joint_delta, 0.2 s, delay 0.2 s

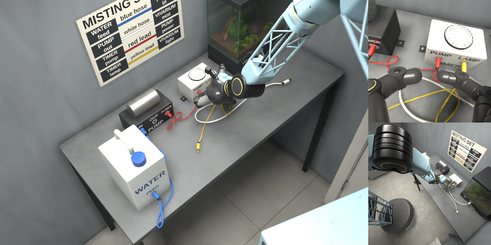R joints 21 77 24 96 -17 -30 57, 878 55 102, 70 27 -66, 43 -90 9, 23, tips 0 -24 158, 30 124 157, 0 22 160, -30 123 159. Torso joints 782. Camera -18 392 1106, 61 -17 -78, -36 -93 -8

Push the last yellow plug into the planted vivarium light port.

R634542636480191692506499t500500500m500500500r500504496
